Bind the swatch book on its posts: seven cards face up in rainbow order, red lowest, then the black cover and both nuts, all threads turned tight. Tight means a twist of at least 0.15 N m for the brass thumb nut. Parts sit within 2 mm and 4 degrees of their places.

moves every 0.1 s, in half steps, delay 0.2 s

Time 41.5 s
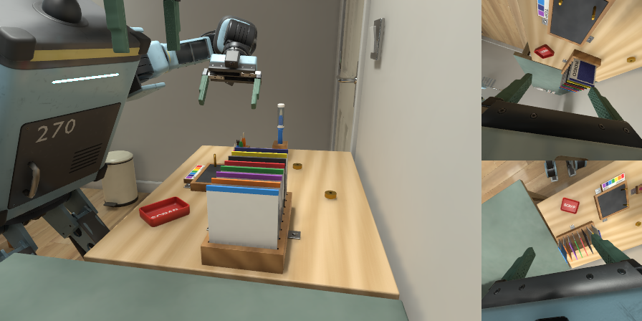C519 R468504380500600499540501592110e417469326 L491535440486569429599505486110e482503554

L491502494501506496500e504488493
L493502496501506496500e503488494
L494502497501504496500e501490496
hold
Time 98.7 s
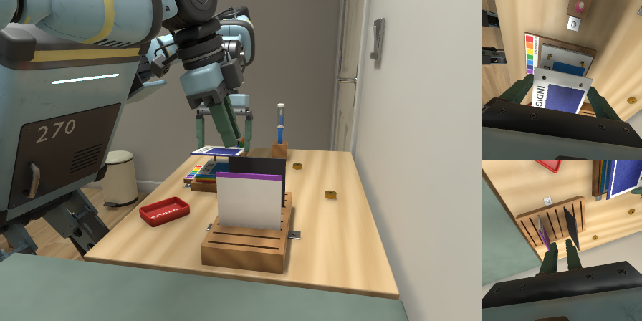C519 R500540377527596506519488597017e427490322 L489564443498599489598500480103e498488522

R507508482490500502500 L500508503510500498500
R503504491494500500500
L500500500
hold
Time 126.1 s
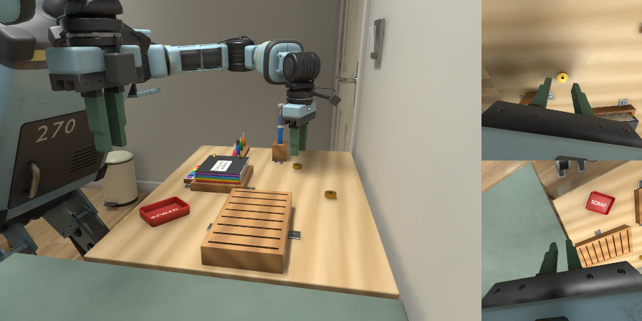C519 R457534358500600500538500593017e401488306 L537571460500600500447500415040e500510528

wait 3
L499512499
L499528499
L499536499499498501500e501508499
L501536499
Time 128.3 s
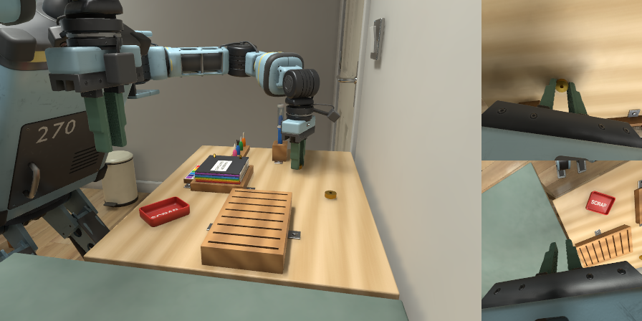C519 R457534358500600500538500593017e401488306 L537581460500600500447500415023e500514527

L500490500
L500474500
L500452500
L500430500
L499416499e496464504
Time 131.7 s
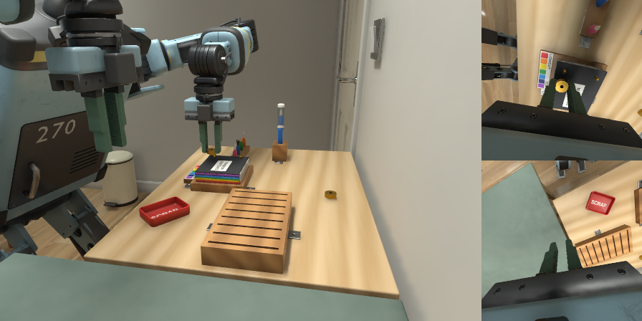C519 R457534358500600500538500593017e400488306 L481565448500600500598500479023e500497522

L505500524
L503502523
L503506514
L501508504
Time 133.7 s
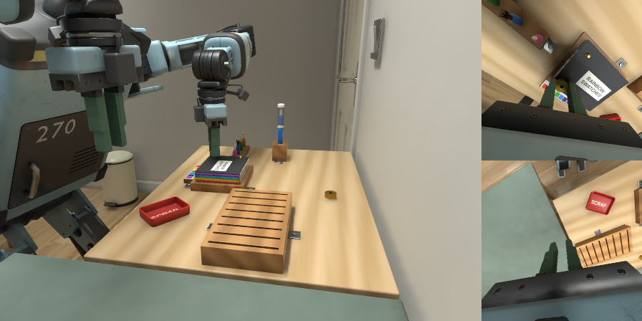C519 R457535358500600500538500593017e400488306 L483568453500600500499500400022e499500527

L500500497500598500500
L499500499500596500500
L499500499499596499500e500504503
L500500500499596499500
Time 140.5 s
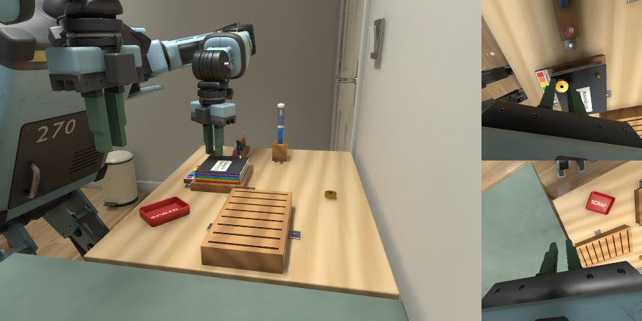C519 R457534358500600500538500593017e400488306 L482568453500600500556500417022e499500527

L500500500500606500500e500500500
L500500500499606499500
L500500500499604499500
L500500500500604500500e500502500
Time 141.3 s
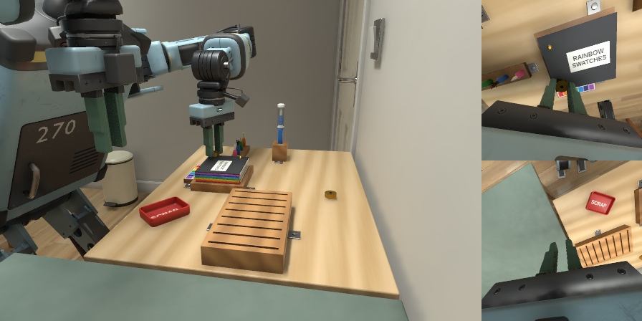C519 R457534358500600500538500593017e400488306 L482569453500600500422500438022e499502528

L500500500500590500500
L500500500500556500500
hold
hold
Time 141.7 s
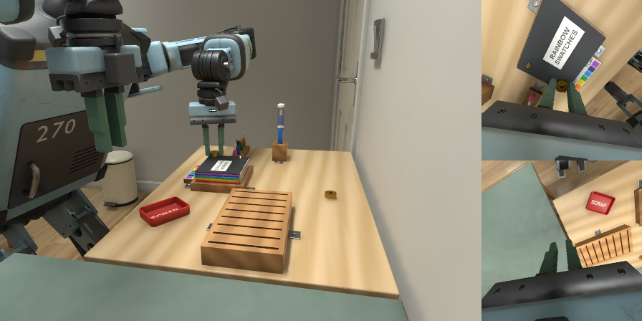C519 R457535358500600500538500593017e400487306 L482569453500600500400500495022e499502528

hold
L500500500500490500511
L500500500500472500500e500496500
L500500500500440500500
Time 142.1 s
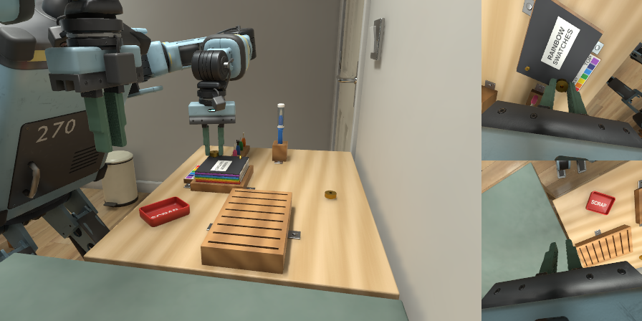C519 R457534358500600500538500593017e400487306 L482569453500600500400500490032e499503528

L500500500500412500500e499492499
L500500500500398500500
L500498500500396500500
L500498500500396500500e500496500
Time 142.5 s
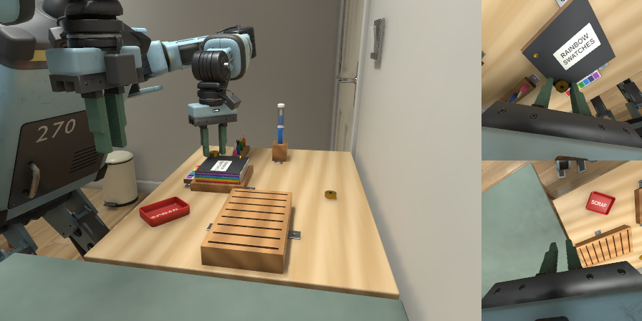C519 R457535358500600500538500593017e400488306 L482569453500600500421500438033e499502527

L500502500500396500500
L500502500500396500500e500496500
L500502500500396500500
L500498500500396500500e499490499
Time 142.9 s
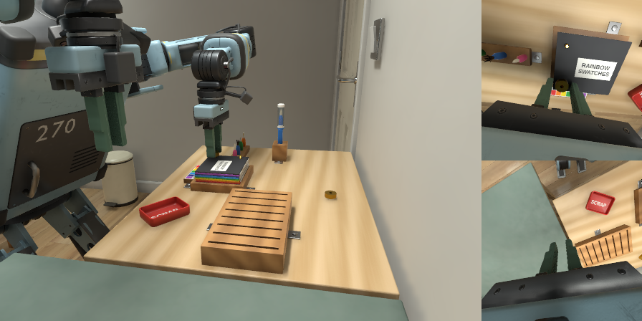C519 R457535358500600500538500593017e400487306 L482569453500600500499500400033e499501527

L500500500499394501500
L500500500500394500500
L500500500500396500500e500498497
L500500500500396500500
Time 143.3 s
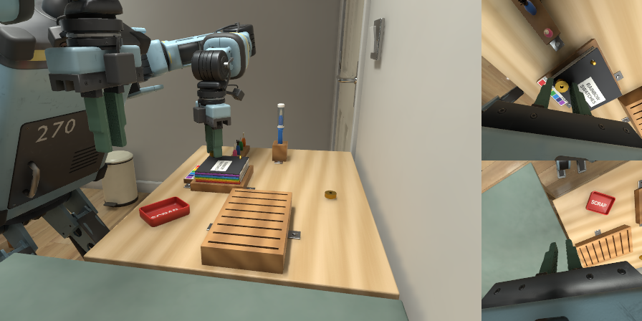C519 R457534358500600500538500593017e400487306 L482569453500600500571500430033e499500527

L500500500499396501500e497492497
L500500500499396501500
L500500500501396501500
L500500500501396501500
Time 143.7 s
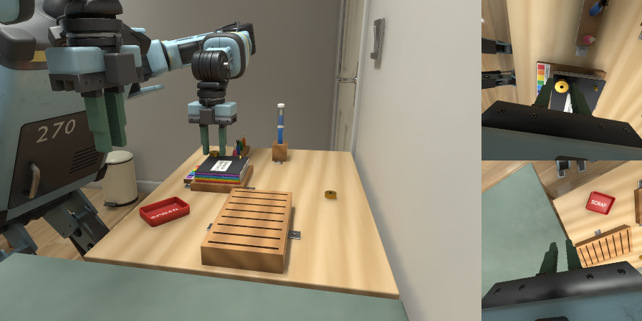C519 R457534358500600500538500593017e400488306 L482569453500600500600500492033e499499527

L500500500500396500500e499492499
L500500500500396500500
L500498500500396500500
L500500500500396500500e500496500
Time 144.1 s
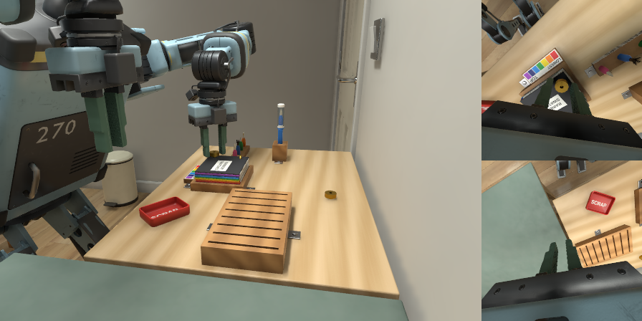C519 R457534358500600500538500593017e400488306 L482569453500600500569500572033e499498527

L500502500500396500500
L500500500500396500500
L500500500499396501500e497492500
L500500500499394501500
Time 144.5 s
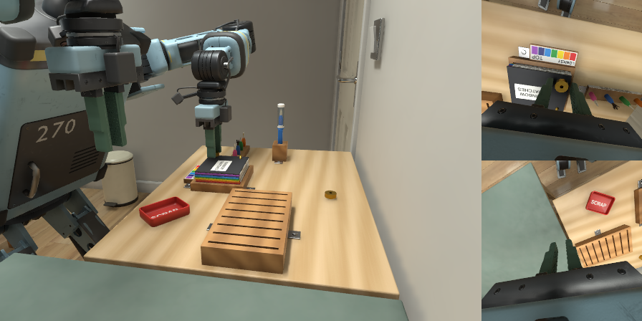C519 R457535358500600500538500593017e400487306 L482569453500600500496500600033e499498527

L500500500500398500500
L500500500500416500500
L500500500500438500500
L500500500500466500500
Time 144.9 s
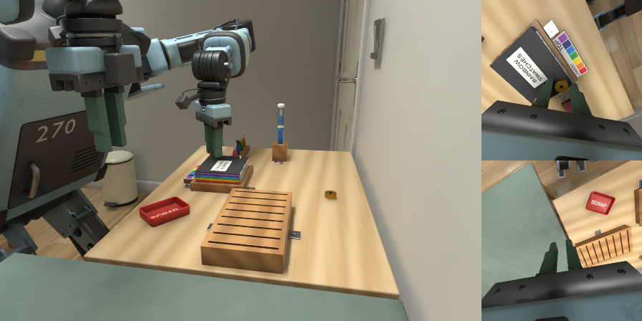C519 R457534358500600500538500593017e400487306 L482569453500600500438500578033e498497527

L500500500500488500500
hold
hold
L500500500500502500478
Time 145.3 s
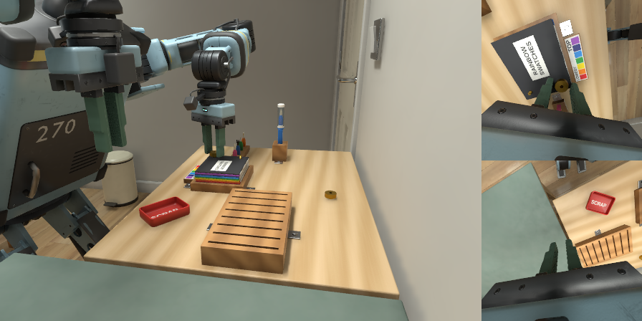C519 R457534358500600500538500593017e400487306 L482569453500600500426500567033e498497527

Le499492496
hold
hold
hold
hold
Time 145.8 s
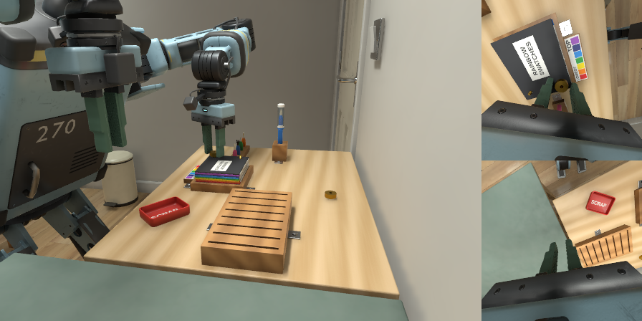C519 R457534358500600500538500593017e400487306 L482569453500600500427500568033e498496527

hold
hold
L500500500500506500500
L500500500500540500500
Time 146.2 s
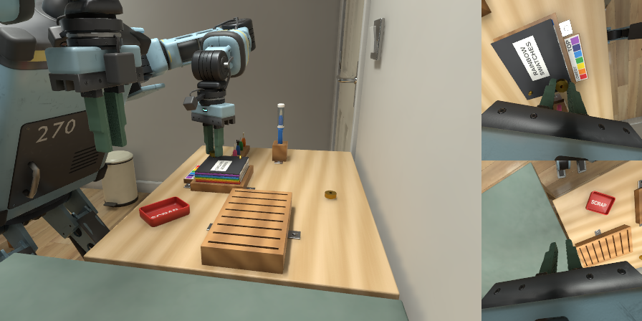C519 R457534358500600500538500593017e400487306 L482569453500600500427500568023e498496527

L500500500500576500500
L500500500500594500500e500500500
L500500500500600500500
L500500500500604500500
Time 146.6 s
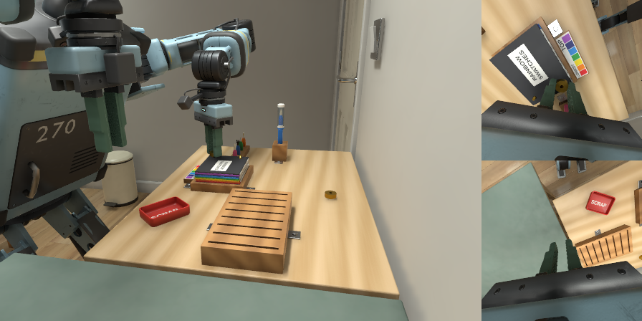C519 R457534358500600500538500593017e400487306 L482569453500600500458500591023e498497527

L500500500500606500500e500502500
L500500500500604500500
L500500500499604499500
L500500500499604499500e500504500
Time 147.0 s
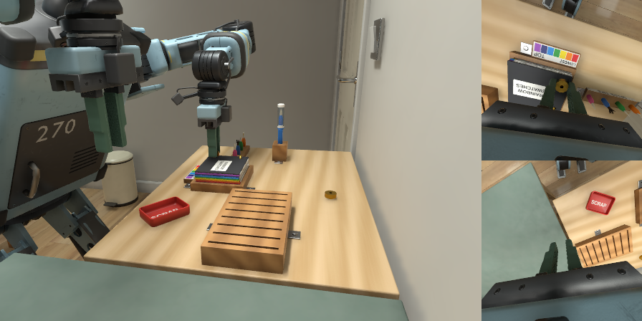C519 R457535358500600500538500593017e400488306 L482569453500600500535500594023e499498527

L500500500500604500500
L500500500500604500500
L500500500500606500500e500500500
L500500500500606500500
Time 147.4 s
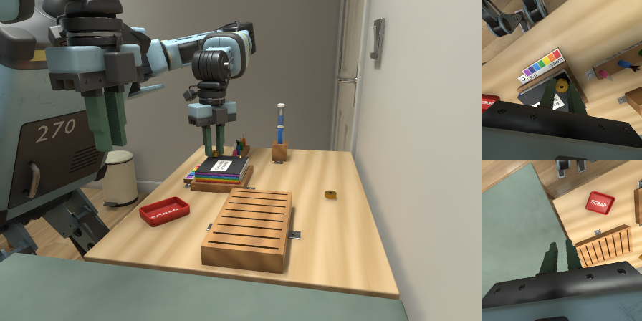C519 R457534358500600500538500593017e400487306 L482569453500600500591500541023e499500527

L500500500499604499500
L500500500499604499500e500504500
L500500500499604499500
L500500500499604499500e499498499
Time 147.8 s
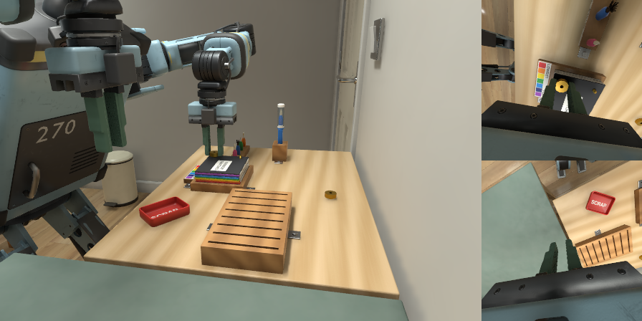C519 R457534358500600500538500593017e400487306 L482569453500600500593500463023e499500527

L500500500499604499500
L500500500499604499500
L500500500499606499500e500504500
L500500500499604499500
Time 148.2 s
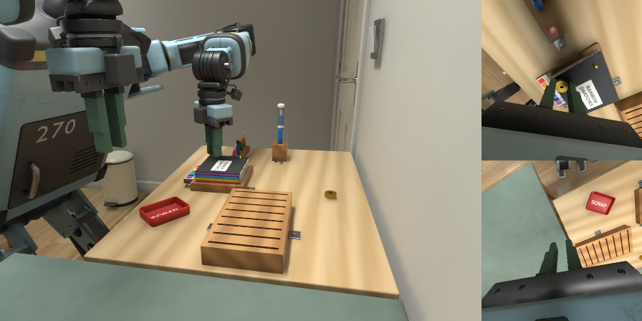C519 R457535358500600500538500593017e400487306 L482569453500600500538500408023e499501527

L500500500499604499500
L500500500500604500500e500500503
L500500500500604500500
L500500500500604500500
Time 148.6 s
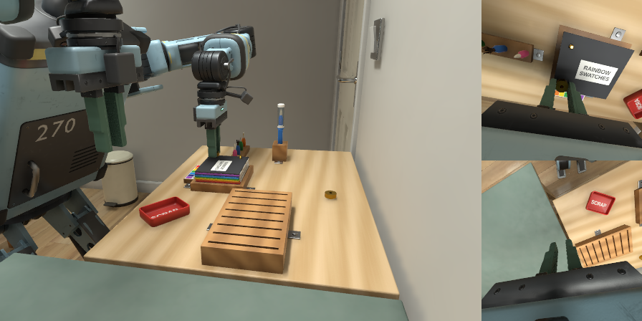C519 R457535358500600500538500593017e400487306 L482569453500600500452500412023e499501527

L500500500500604500500e500500497
L500500500499602499500
L500500500499590499500
L500500500500554500500
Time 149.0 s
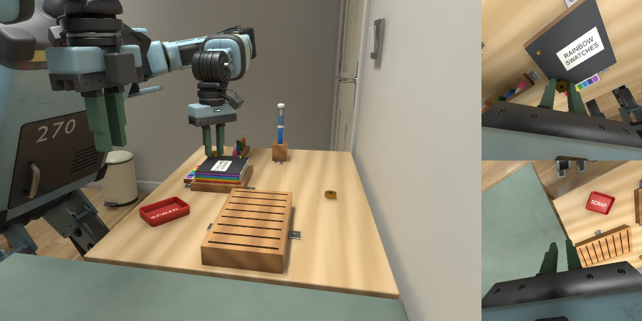C519 R457534358500600500538500593017e400487306 L482569453500600500404500472023e499502528

L500500500500518500500
hold
L500500500500500500500
hold
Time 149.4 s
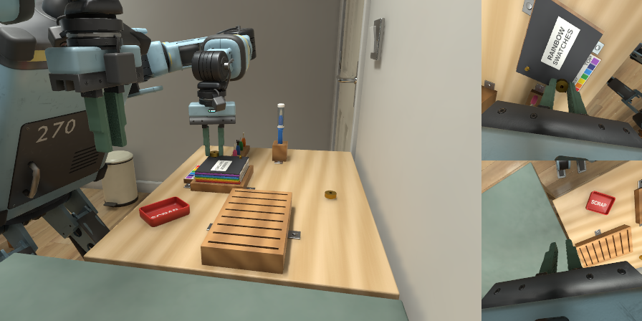C519 R457534358500600500538500593017e400487306 L482569453500600500400500496023e499503528

L500500500500498500511
L500500500500490500500
L500500500500474500500
L500500500500442500500e499490496
L500500500500410500500
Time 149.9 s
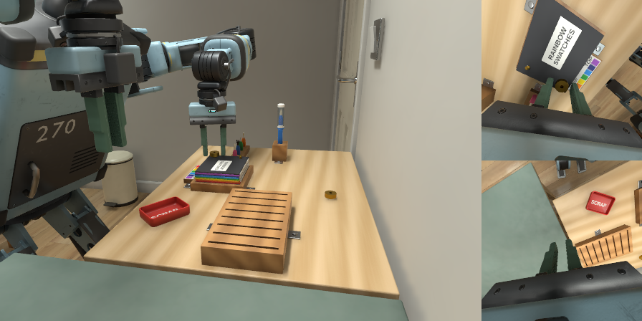C519 R457534358500600500538500593017e400487306 L482569453500600500401500486034e499503528

L500498500500398500500
L500500500500396500500e500496500
L500500500500396500500
L500500500500396500500
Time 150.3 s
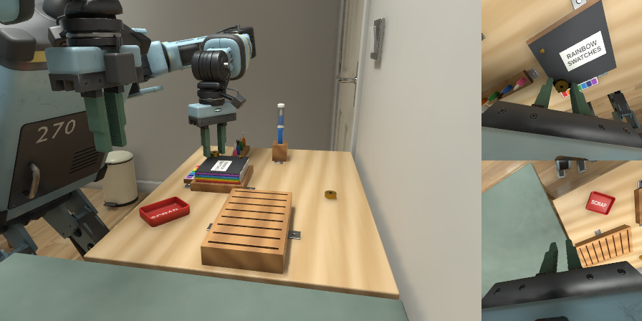C519 R457534358500600500538500593017e400487306 L482569453500600500435500424034e499501528

L500500500500396500500e500498500
L500500500500396500500
L500500500500396500500e500496500
L500500500499396501500
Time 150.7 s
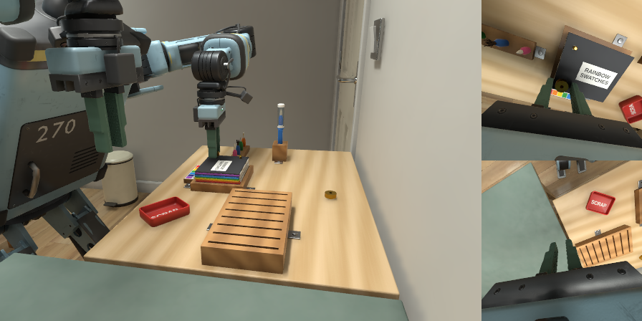C519 R457535358500600500538500593017e400487306 L482569453500600500509500400034e499501527

L500500500499394501500e497490497
L500500500501394501500
L500500500501396501500
L500500500500396500500
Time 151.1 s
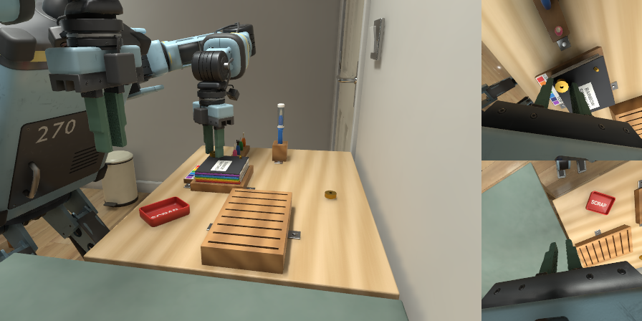C519 R457535358500600500538500593017e400488306 L482569453500600500578500437034e499500527

L500500500500396500500e500496500
L500500500500396500500
L500500500500396500500e499492499
L500500500499396501500
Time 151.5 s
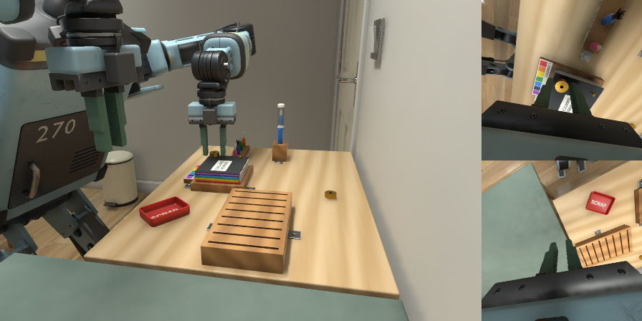C519 R457534358500600500538500593017e400487306 L482569453500600500599500511034e499499527

L500500500500396500500
L500500500500396500500e500496497
L500500500500396500500
L500500500500396500500e500496500
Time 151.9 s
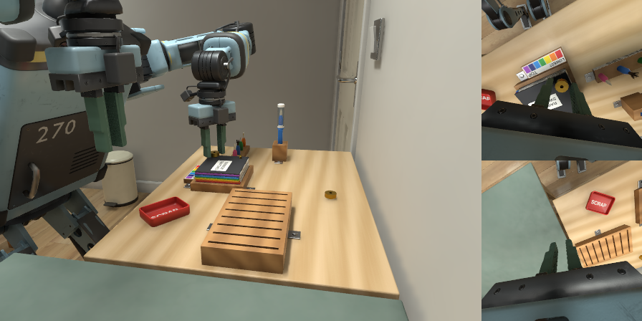C519 R457534358500600500538500593017e400487306 L482569453500600500553500585034e499499527

L500500500499396501500
L500500500499394501500e497492497
L500500500500394500500
L499500499500400500500
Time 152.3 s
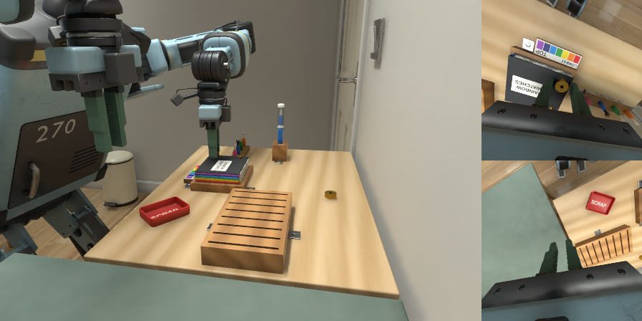C519 R457535358500600500538500593017e400487306 L482569453500600500486500599034e498498527

L500500500500416500500
L500500500500438500500
L500500500500466500500e500496500
hold
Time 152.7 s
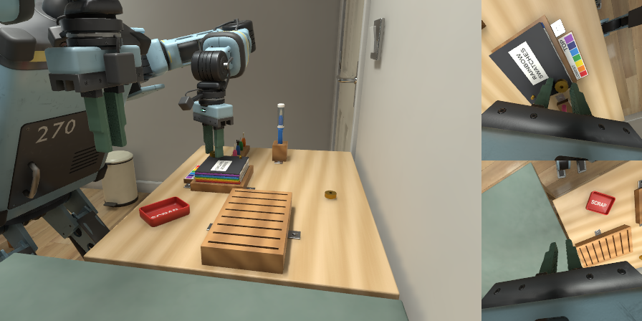C519 R457534358500600500538500593017e400487306 L482569453500600500430500571034e499498527

L500500500500498500500
hold
L500500500500500500478
hold
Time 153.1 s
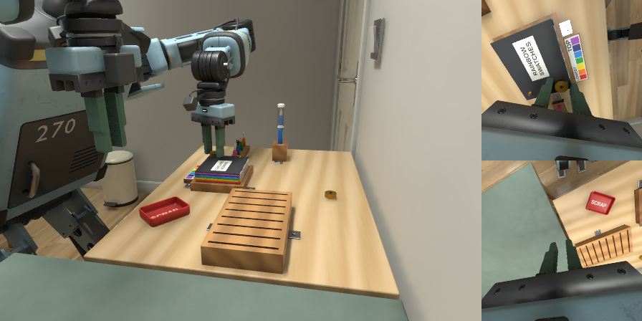C519 R457535358500600500538500593017e400487306 L482569453500600500426500567034e499497527

hold
hold
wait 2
L500500500500522500500
L500500500500560500500
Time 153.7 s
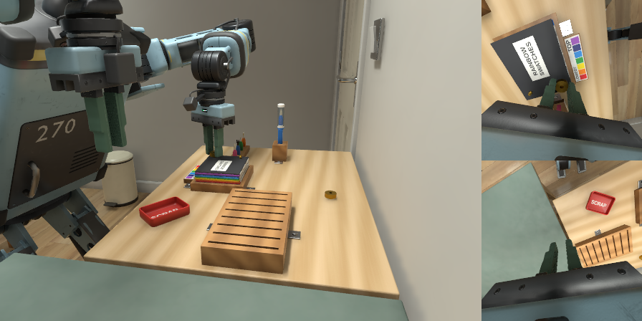C519 R457534358500600500538500593017e400487306 L482569453500600500426500568023e499497527

L500500500500588500500e500502500
L500500500500600500500
L500500500500604500500e500502500
L500500500500604500500
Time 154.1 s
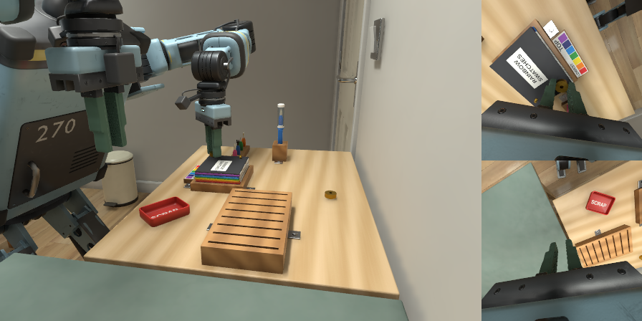C519 R457534358500600500538500593017e400487306 L482569453500600500477500597023e499498527

L501500499500604500500e500498500
L501500499500604500500
L500500500500604500500
L500500500500604500500e500502500
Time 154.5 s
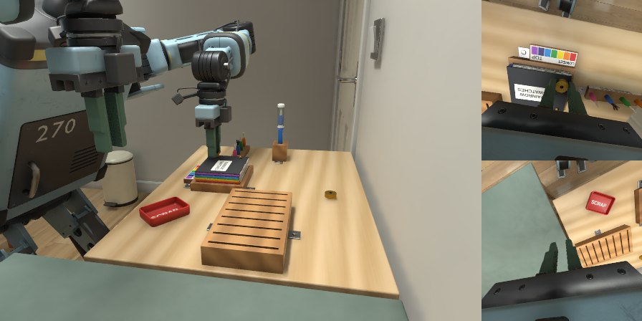C519 R457535358500600500538500593017e400488306 L482569453500600500553500585023e499498527

L500500500500604500500
L500500500499604499500
L500500500499606499500e500504500
L500500500500606500500
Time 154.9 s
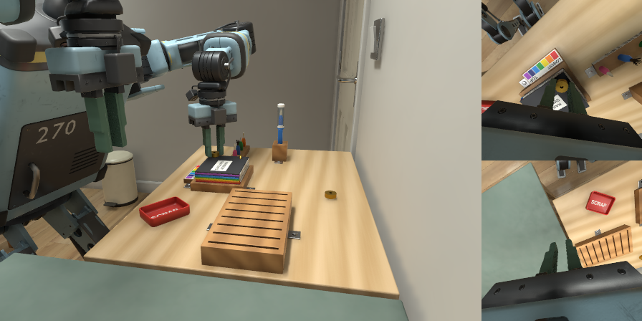C519 R457534358500600500538500593017e400488306 L482569453500600500598500522023e499500527

L500500500500604500500
L500500500499604499500e499500501
L500500500499604499500
L500500500499604499500
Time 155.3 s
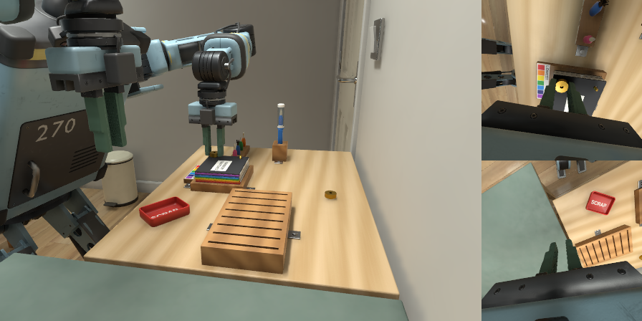C519 R457535358500600500538500593017e400487306 L482569453500600500589500454023e499500527

L500500500499604499500e499500499
L500500500499604499500
L500500500499606499500
L500500500500606500500e501504501
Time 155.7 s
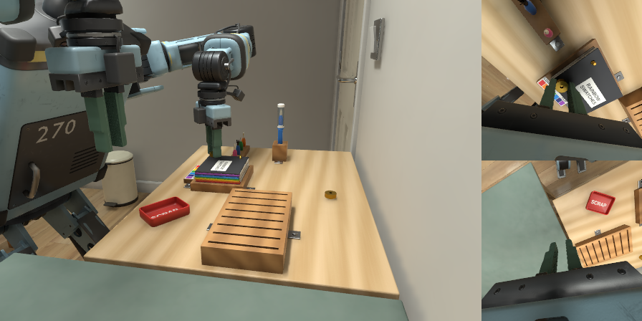C519 R457535358500600500538500593017e400488306 L482569453500600500529500404023e499501527

L500500500500604500500
L500500500499604499500e499498501
L500500500499604499500
L500500500500604500500
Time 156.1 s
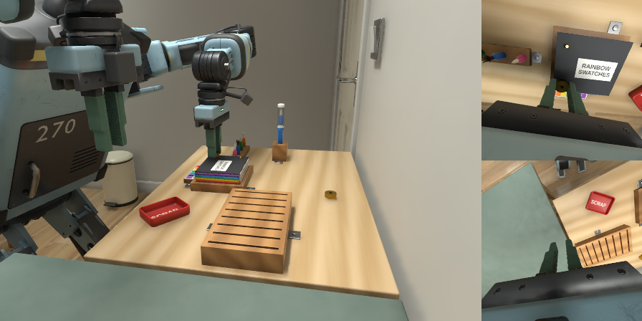C519 R457534358500600500538500593017e400487306 L482569453500600500452500412023e499501527

L500500500500602500500
L500500500500598500500e500500503
L500500500500574500500
L500500500500534500500
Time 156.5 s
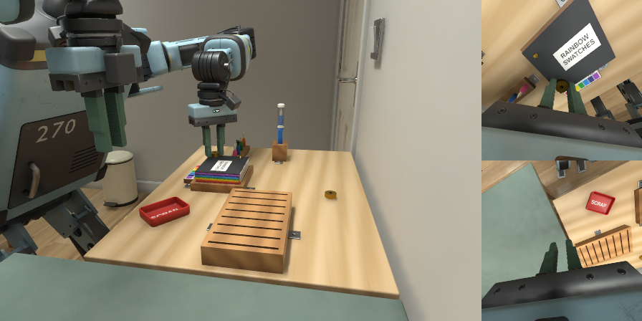C519 R457534358500600500538500593017e400488306 L482569453500600500404500472023e499502528

L500500500500508500500
hold
hold
L500500500500490500511
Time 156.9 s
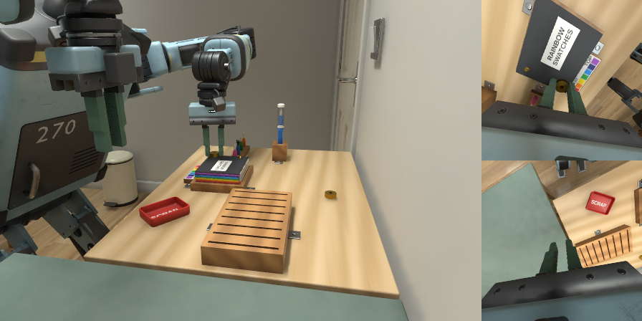C519 R457534358500600500538500593017e400488306 L482569453500600500400500496023e499502528

L500500500500472500500
L500500500500440500500
L500500500500412500500e500496500
L500500500500398500500
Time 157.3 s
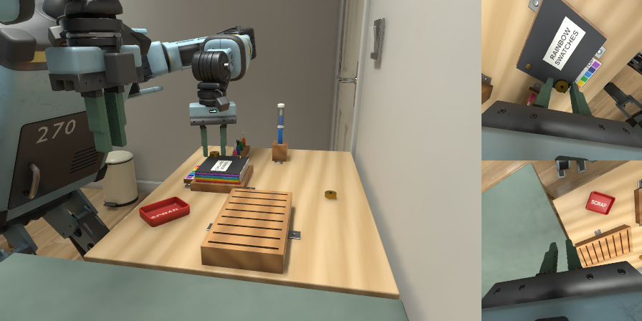C519 R457534358500600500538500593017e400488306 L482569453500600500404500472034e499503528

L500500500500396500500e499490499
L500502500500396500500
L500498500500396500500
L500498500500396500500e500496500
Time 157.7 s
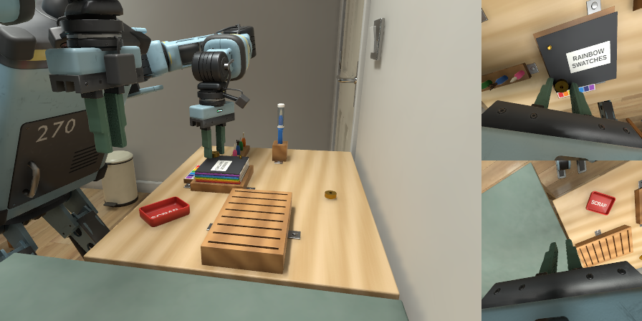C519 R457535358500600500538500593017e400488306 L482569453500600500452500413034e499501527

L500500500500396500500
L500500500500396500500
L500502500500396500500e500494500
L500500500500396500500
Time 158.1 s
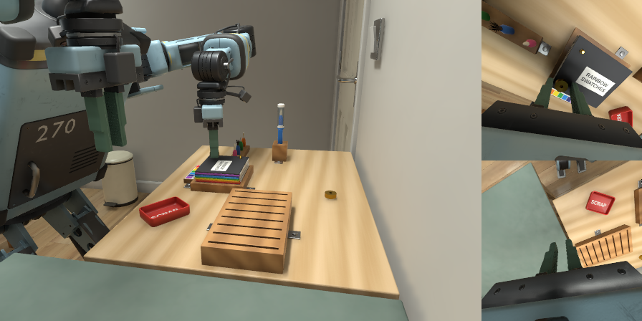C519 R457534358500600500538500593017e400487306 L482569453500600500528500404034e499501527

L500500500499396501500
L500500500499394501500e499498501
L500500500501394501500
L500500500501396501500e500492497
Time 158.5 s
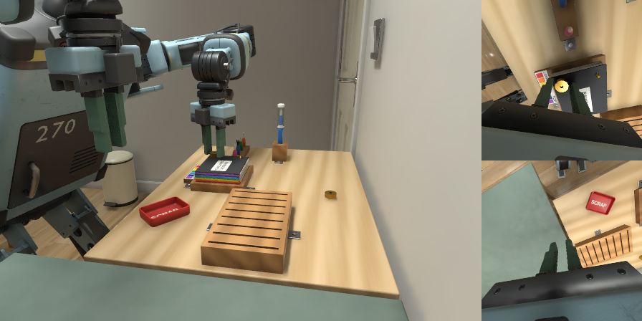C519 R457534358500600500538500593017e400487306 L482569453500600500593500463034e499500528

L500500500500396500500
L500500500500396500500
L500500500500396500500e500496500
L500500500500396500500
